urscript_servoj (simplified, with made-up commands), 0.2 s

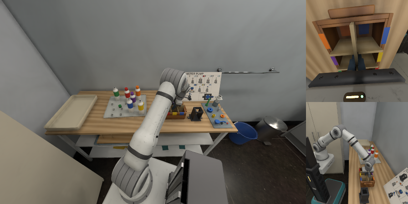R joints 103 49 82 15 58 49, -28 -593 82, 24 9 -97, -32 95 1, 5. Torso joints 534. Base. Head -72 43. Camera -51 71 750, 22 -70 -68, -95 -31 0
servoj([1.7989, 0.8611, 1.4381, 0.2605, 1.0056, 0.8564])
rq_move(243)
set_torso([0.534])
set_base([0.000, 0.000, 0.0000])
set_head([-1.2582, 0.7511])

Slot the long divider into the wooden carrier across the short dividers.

servoj([1.7993, 0.8700, 1.4362, 0.2620, 0.9987, 0.8534])
rq_move(254)
set_base([0.000, 0.000, 0.0004])
